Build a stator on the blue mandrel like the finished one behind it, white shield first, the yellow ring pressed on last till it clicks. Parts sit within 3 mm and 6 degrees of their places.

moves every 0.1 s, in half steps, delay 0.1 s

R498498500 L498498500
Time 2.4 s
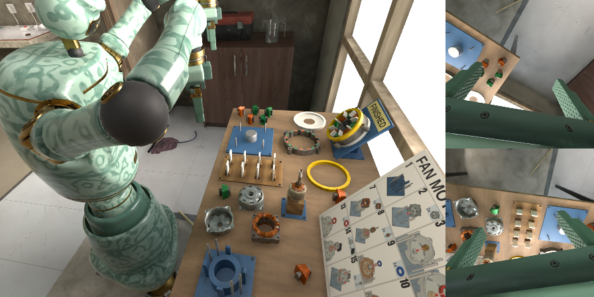C540 R480583394500600500485500599110e468541324 L485570494500600499485501599110e424531530

L498500500500502500500
L498504500500508500500
R500500500 L496514498500518500500
L494522497502530502500
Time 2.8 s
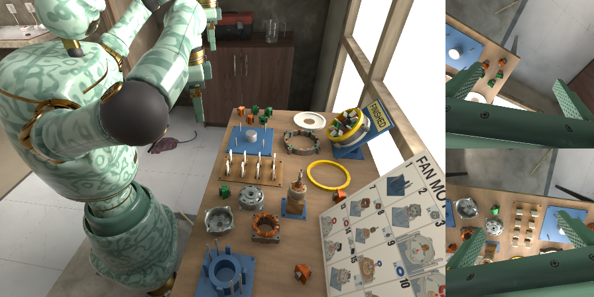C540 R480582393500600500485500599110e468541324 L485570494500600499489501599110e424531530

L490530497502542502500e503512506
L489538495502552504500e501516510
L485544494502564504500e503522512
L483550492500572504500e502530516
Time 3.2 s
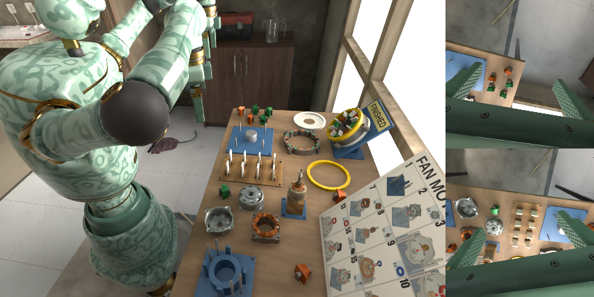C540 R480582394500600501485500599110e468541324 L483578493498600501522500598110e424535532

L479556492500580504500e500532518
L475558491500588504500e500534518
L473556489498592502500e498538520
L471556489498596502500e498538518
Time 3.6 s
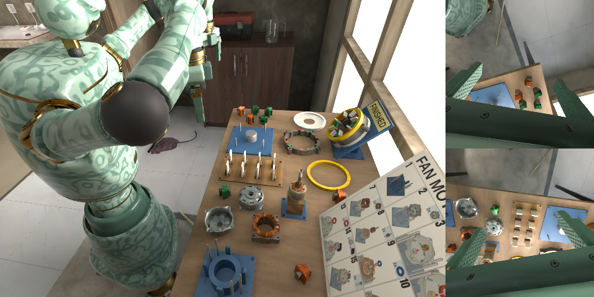C540 R480583394500600500485500599110e468541324 L479590491497600502573501568110e425541535

L469556488498598504500e496540520
L467552488498596504500e494538519
L465548486496594502500e492534517
L465544486496590500500e488534515
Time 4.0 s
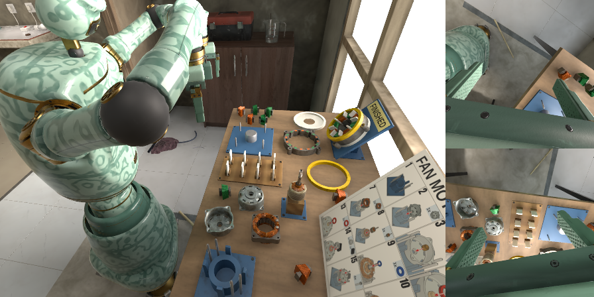C540 R480582394500600501485499599110e468541324 L472601489497600502600503504110e424549539

L467540488496584500500e490530513
L469536488496576500500e491528511
L473530489498566500500e490528513
L475522491498558498500e491522509
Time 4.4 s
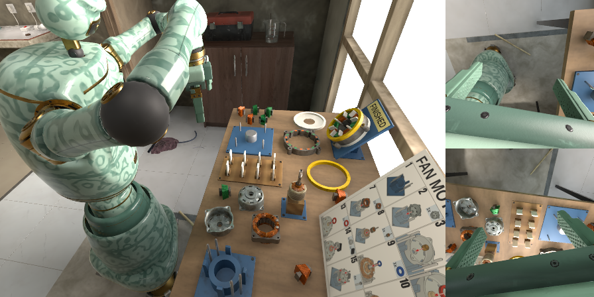C540 R480583394500600500485500599110e468541324 L466610486499600501585502447110e422556543

L479516492498546498500e491512507
L485512494498534500500
L490508497500522500500
L494504497500510500500
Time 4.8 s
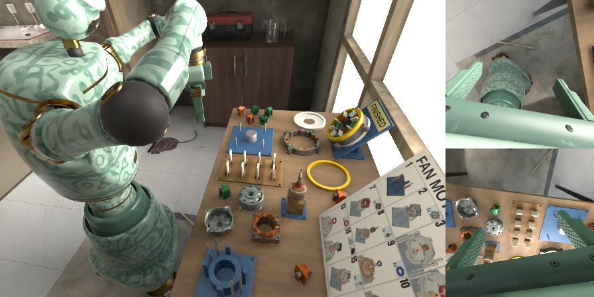C540 R480583394500600500485500599110e468541324 L462613485500600500565500424110e420559544

hold
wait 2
B500502500
B500508500
B500516500
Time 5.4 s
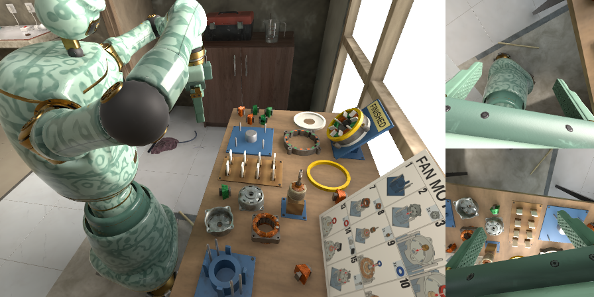C540 R480583394500600501485499599110e468541324 L461614484500600500563500422110e420560544

B499524499
B499531499
B499538499
B499544499
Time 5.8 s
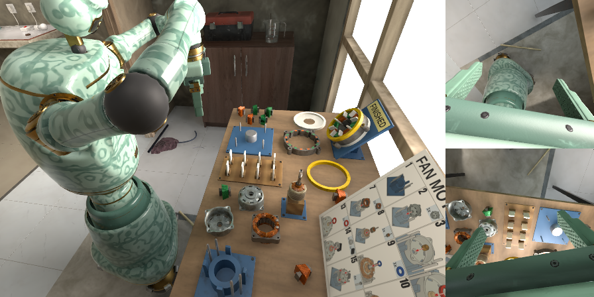C540 R478583403500600501485499599110e466541333 L460614493500600500563500422110e419560553

B499550499
B499554499
B499558499
B498561499
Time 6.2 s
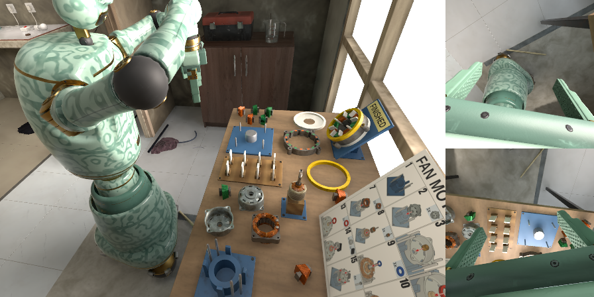C540 R474583422500600501485499599110e462541353 L457614513500600500562500422110e416560573

B498562499
B498562499
B499561499
B499559499
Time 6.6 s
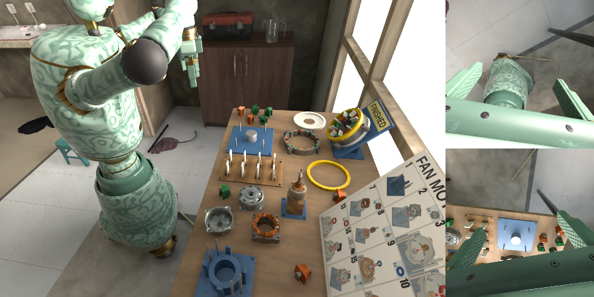C540 R469582448500600500486500599110e457541378 L452614539500600500562500422110e411560599

B499556499
B499552499
B499548499
B499542499
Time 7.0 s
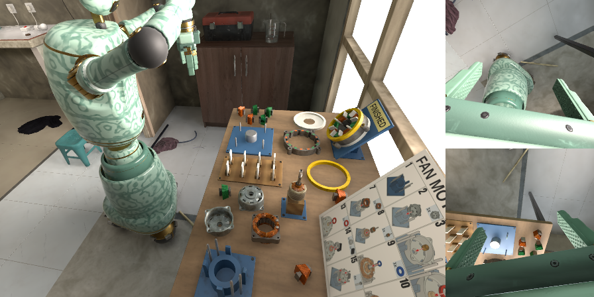C540 R465583471500600500486500599110e453541401 L448614562500600500562500421110e408560622

B499535499
B499528499
B499520499
B500513500
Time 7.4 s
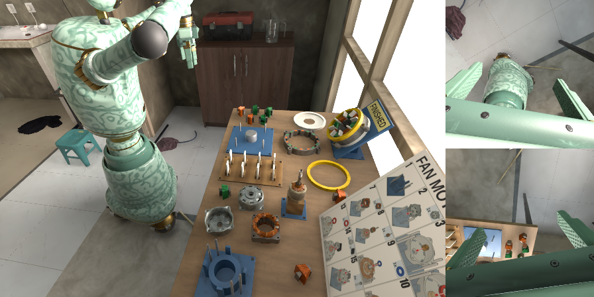C540 R463583486500600500486500599110e450541416 L446614577500600500562500421110e405560637

hold
B501499500
B503496499
B506494498
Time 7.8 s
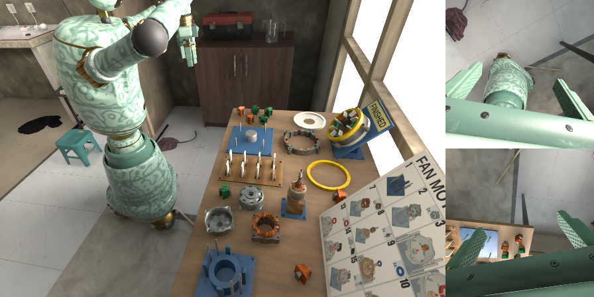C540 R462583489500600500486500599110e450541419 L446614580500600500562500421110e405560641

B508491497
B510488496
B512486495
B514485494
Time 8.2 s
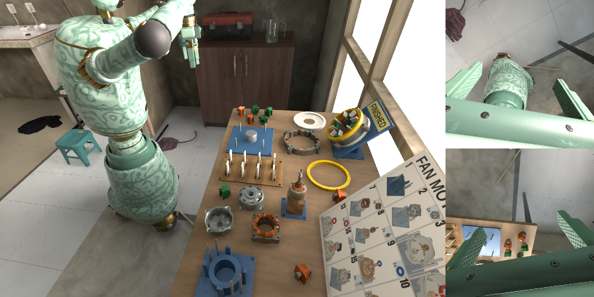C540 R466583485500600500487500599110e453541415 L450614576500600500561500421110e410560637

B516483494
B517480493
B519478493
B521476492
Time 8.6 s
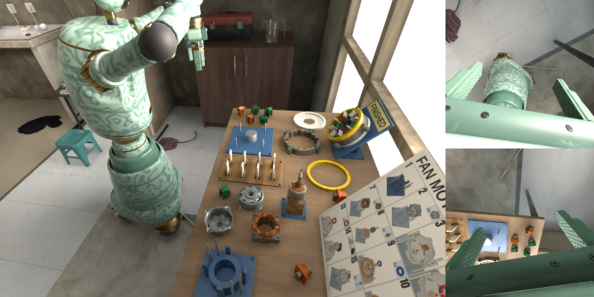C540 R473583477500600500489500599110e458541407 L458614568500600500560500420110e420560630

B522475491
B523474491
B524473491
B525472491
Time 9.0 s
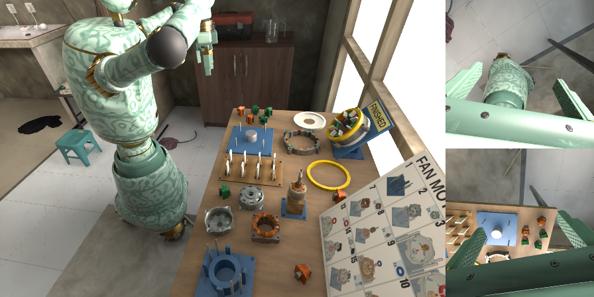C540 R483583465500600500491500600110e466541396 L470614556500600500557500418110e433560619

B525471490
B525471490
B526471490
B526471490
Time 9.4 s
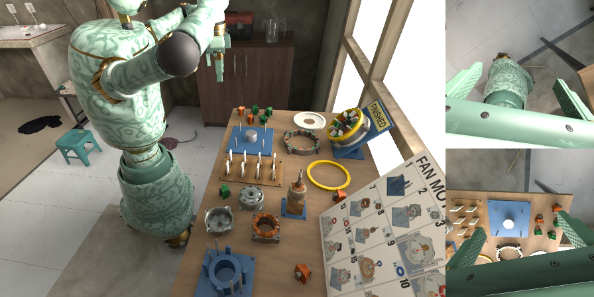C540 R494583450500600500494500600110e475541382 L484614542500600500555500417110e448560606

B526471490
B525471490
B524472490
B524472490
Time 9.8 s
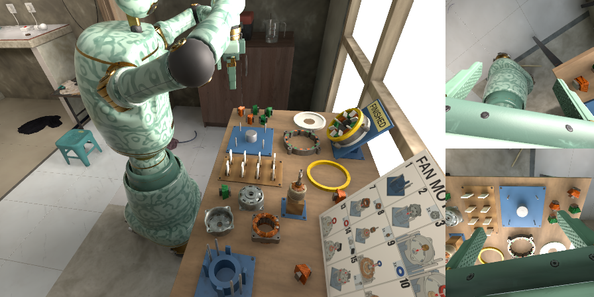C540 R504583435500600500497500600110e484541368 L497614528500600500553500415110e464560592

B523474491
B522475492
B521477492
B519478493
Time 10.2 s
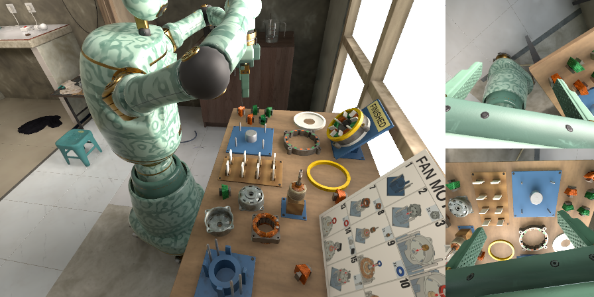C540 R513583421500600500500500600110e491541354 L509614514500600500550500414110e477560579

B517480493
B516482494
B514484494
B512486495
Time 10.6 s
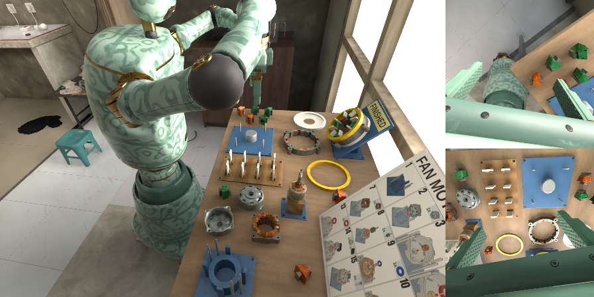C540 R520583411500600501502499600110e497541344 L518614503500600500549500413110e487560569

B510489496
B508492497
B506494498
hold
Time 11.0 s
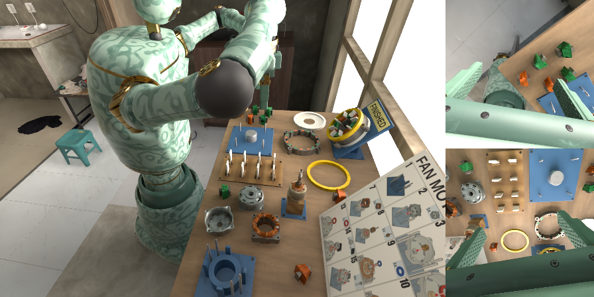C540 R524583404500600501503499600110e500541338 L523614497500600500547500412110e493560563

hold
hold
hold
hold
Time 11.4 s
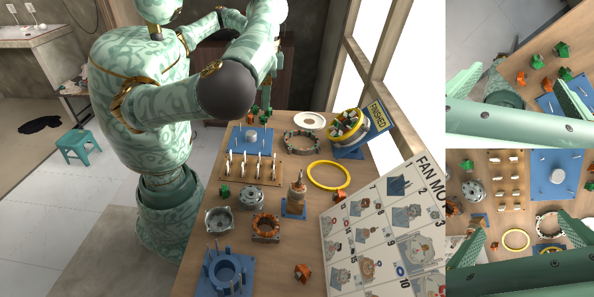C540 R525582404500600500503500600110e500541337 L523614496500600500547500412110e494560563

R501504490500512500460 L520504493500500500460
R502510478500528500460 L545510483500500500460
R505518460500548500460 L576518471500500500460
R506522447500564500460 L600524463500500500460
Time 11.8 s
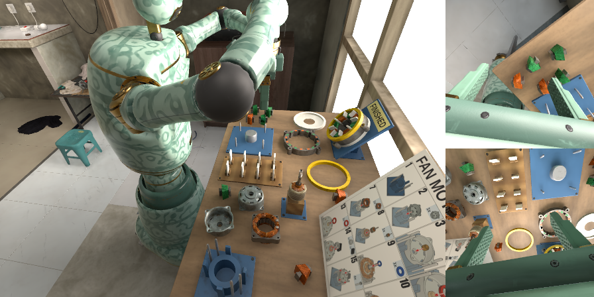C540 R525583402500600500513500599074e500542335 L528615495500600500547500412077e497560560

R506524443500572500500 L613526458500500500460
R508526441500574500500 L619528456500500498487
R508528441500574500500 L621528455
R508526441500574500500 L615530458
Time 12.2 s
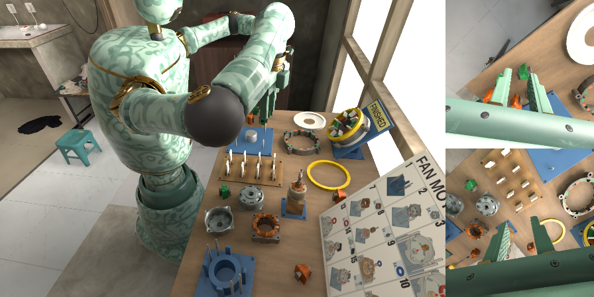C540 R527589390500600501559500581034e495548327 L551620486499600500547500412026e510564546

R508526441500574500500 L602530463500500498500
R508526441498574500500 L582532470
R506526441498574500500 L555530480
R506526441500576500500 L529528490
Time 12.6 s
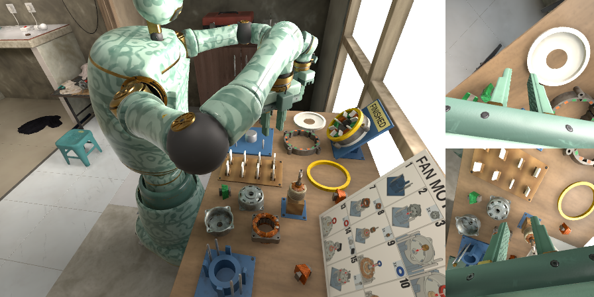C540 R529595377500600500592500539034e488554319 L572627478499600500547500412026e520570528

R506526441500574498500 L510516497
R508526441498574500500
R508526441498574500500
R508526441500574500500
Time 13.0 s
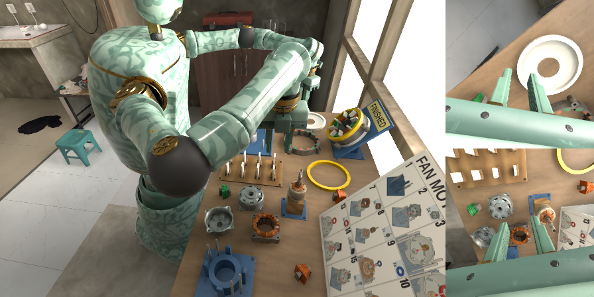C540 R530601365500600500599500484034e481559314 L576631477500600500547500412026e521573524

R508526441500574498500 L500498500
R508526441500576498500
R506526441498574500500
R506526441498574500500
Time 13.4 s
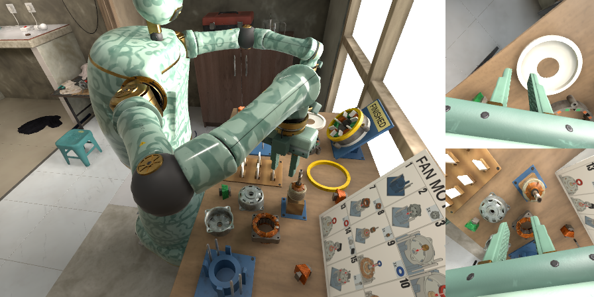C540 R532606352500600500576500435034e475564310 L576631477500600500547500412026e521573524

R508526443500574500500
R508526441500574500500
R508526441500574500500
R508526441498574500500
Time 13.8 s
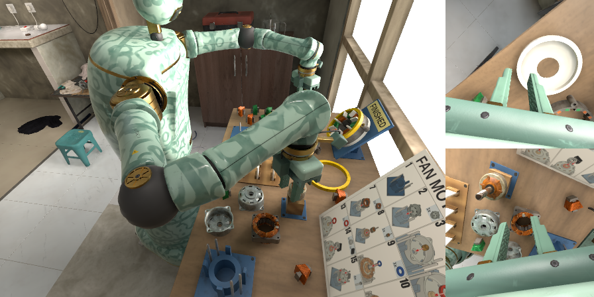C540 R533612340500600500531500405034e470568307 L576631477500600500547500412026e521573524

R508526441498574500500
R508526441500576500500
R508528441500574498500
R506528443498574500500
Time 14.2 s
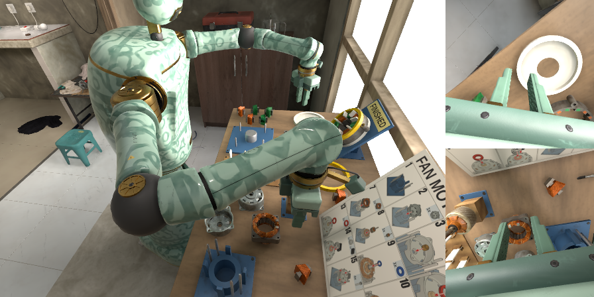C540 R535618327500600500476500403034e467570306 L576631477500600500547500412026e521573524

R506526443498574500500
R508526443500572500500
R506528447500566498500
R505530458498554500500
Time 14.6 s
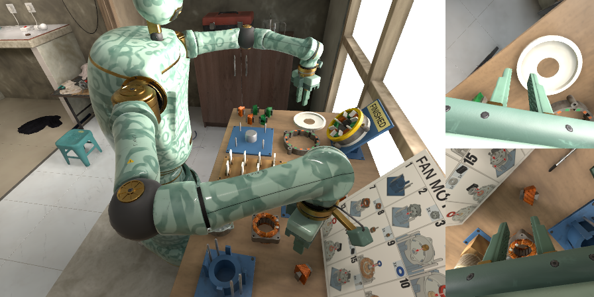C540 R537624315499600500430500429034e466572306 L576631477500600500547500412026e521573524

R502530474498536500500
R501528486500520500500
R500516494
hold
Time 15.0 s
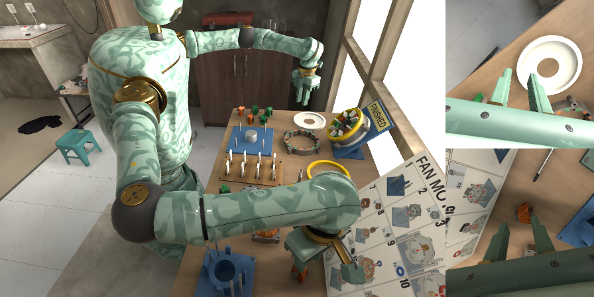C540 R538631308500600500412500452034e466574306 L576631477500600500547500412026e521573524

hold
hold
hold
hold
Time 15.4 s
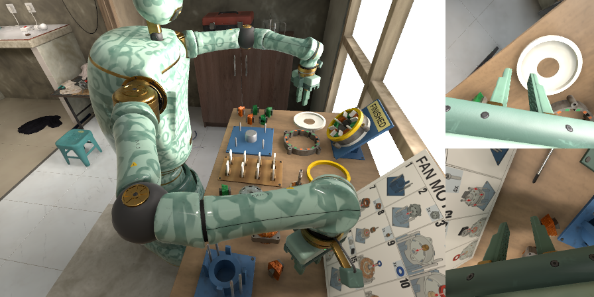C540 R538631308500600500412500453034e466575306 L576631477500600500547500412026e521573524

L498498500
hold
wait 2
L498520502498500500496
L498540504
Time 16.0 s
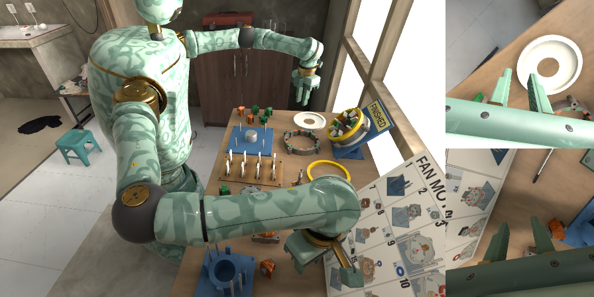C540 R538631308500600500412500452034e466575306 L576631476500600499547499412023e521573524

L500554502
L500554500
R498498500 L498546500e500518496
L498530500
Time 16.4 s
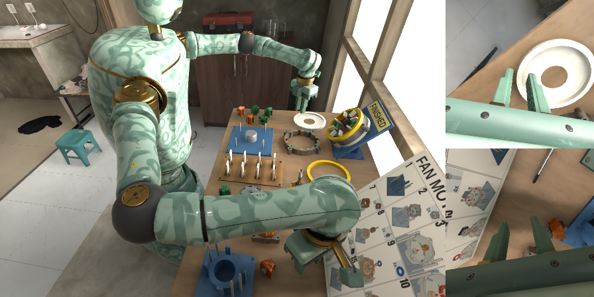C540 R538631308500600500412500452034e466575306 L576642477500600499547499412022e521579524

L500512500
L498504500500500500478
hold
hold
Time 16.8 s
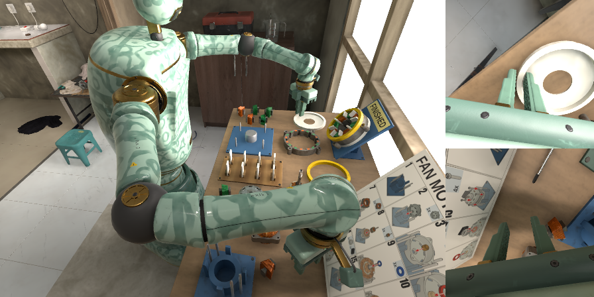C540 R538631308500600500412500452034e466575306 L576645477500600499547499412007e521580524

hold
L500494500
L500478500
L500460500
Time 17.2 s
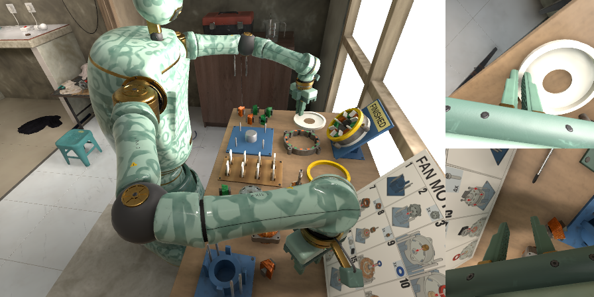C540 R538631308500600500412500452034e466575306 L576644477500600499547499412007e521580524

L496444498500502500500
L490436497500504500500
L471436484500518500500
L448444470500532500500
